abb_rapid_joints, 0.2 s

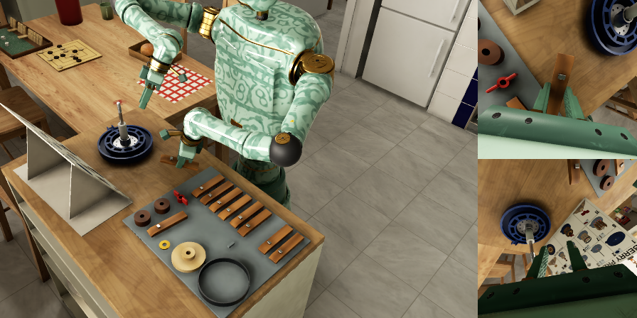R joints 116 39 -101 131 107 -106 -17, 435 -150 248, 50 -10 -86, 55 81 23, 37. L joints 83 28 -94 111 -129 75 20, 418 8 88, 11 -36 -93, -70 -69 18, 27. Torso joints 379. Base. Camera 1035 870 1033, -54 -52 -66, -71 70 4
T_ROB_R: MoveAbsJ [115.6,38.8,-101.2,130.8,106.9,-106.1,-16.5], vmax, fine, tool0;
T_ROB_R: g_MoveTo 36.7;
T_ROB_L: MoveAbsJ [82.6,28.3,-93.8,110.7,-129.1,74.6,20.1], vmax, fine, tool0;
T_ROB_L: g_MoveTo 26.8;
Set_torso [378.7];
Set_base [0.0,0.0,0.0];

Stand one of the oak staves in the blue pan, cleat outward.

T_ROB_R: MoveAbsJ [111.2,43.0,-95.5,129.7,104.5,-99.2,-27.0], vmax, fine, tool0;
T_ROB_R: g_MoveTo 33.7;
T_ROB_L: MoveAbsJ [82.2,29.0,-92.4,109.2,-124.6,69.8,9.9], vmax, fine, tool0;
T_ROB_L: g_MoveTo 0.0;
Set_base [0.0,-0.1,0.0];
